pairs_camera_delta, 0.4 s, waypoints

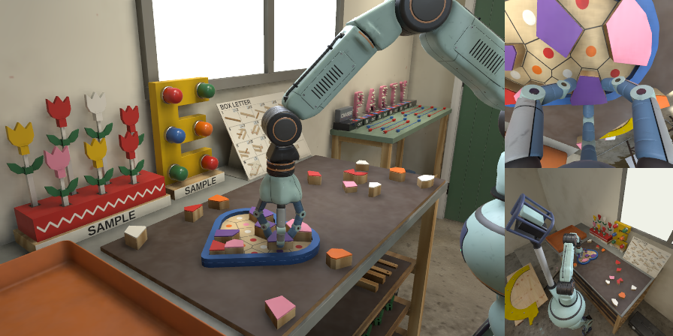R 62 152 887, 1 95 31, 85 15 -50, 40, tips 0 -28 146, 24 14 146, -24 13 147. Base. Camera 481, -2 -95 -31

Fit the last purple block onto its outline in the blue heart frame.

position x=+0 y=+15 z=+2 rotation rx=+0.0 ry=-0.5 rz=-0.2 grip=-15 thumb thumb_x=+0 thumb_y=+6 thumb_z=-2 index index_x=-6 index_y=-5 index_z=-2 middle middle_x=+7 middle_y=-4 middle_z=-3 | base forward=+0 left=+0 turn_left=+0.0
